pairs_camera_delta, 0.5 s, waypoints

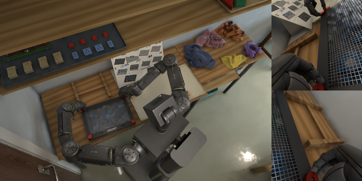R -94 42 1461, -5 47 88, -85 -48 21, 17, tips 13 24 104, 20 54 105, 6 53 105, -9 36 47, -18 35 43. L -381 140 1395, -3 47 88, -64 67 -38, 15, tips 12 -25 104, 20 -51 105, 4 -55 105, -9 -37 47, -19 -35 42. Base. Camera 1362, 4 -47 -88

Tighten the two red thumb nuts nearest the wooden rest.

R: position x=+0 y=+0 z=-1 rotation rx=+0.0 ry=+0.2 rz=+0.3 grip=-15 thumb thumb_x=+10 thumb_y=+29 thumb_z=-13 index index_x=-3 index_y=-16 index_z=-6 middle middle_x=-1 middle_y=-11 middle_z=-5 ring ring_x=+0 ring_y=-1 ring_z=+0 little little_x=+1 little_y=+0 little_z=+1 | L: position x=+0 y=-1 z=+0 rotation rx=+0.0 ry=+1.7 rz=+3.6 grip=-14 thumb thumb_x=-6 thumb_y=-19 thumb_z=-8 index index_x=-2 index_y=+8 index_z=-3 middle middle_x=+1 middle_y=+13 middle_z=-5 ring ring_x=+1 ring_y=+1 ring_z=+1 little little_x=+1 little_y=+0 little_z=+1 | base forward=+0 left=+0 turn_left=+0.0
